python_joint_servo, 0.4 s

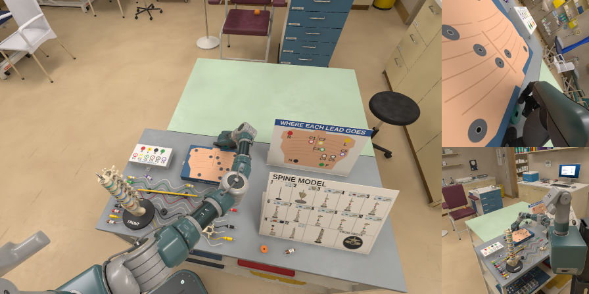R joints 32 71 -30 35 119 -69 -106, 450 -669 -3, 19 -17 -97, 70 72 1, 29, tips 15 16 107, 16 78 107, 6 43 74, -10 41 66, -21 40 60. Torso joints 646. Base. Camera -128 -298 969, 50 -29 -82, -56 -83 -5
arm.servo_j([0.556, 1.248, -0.522, 0.617, 2.071, -1.210, -1.857])
arm.gripper.move(0.029)
arm.move_thumb(0.015, 0.016, 0.107)
arm.move_index(0.016, 0.078, 0.107)
arm.move_middle(0.006, 0.043, 0.074)
arm.move_ring(-0.010, 0.041, 0.066)
arm.move_little(-0.021, 0.040, 0.060)
torso.move(0.646)
base.move(0.000, 0.000, 0.000)

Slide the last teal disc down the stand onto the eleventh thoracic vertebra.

arm.servo_j([0.557, 1.242, -0.522, 0.609, 2.071, -1.212, -1.863])
arm.gripper.move(0.019)
arm.move_thumb(0.017, 0.022, 0.107)
arm.move_index(0.017, 0.070, 0.108)
arm.move_ring(-0.010, 0.040, 0.067)
arm.move_little(-0.021, 0.039, 0.060)
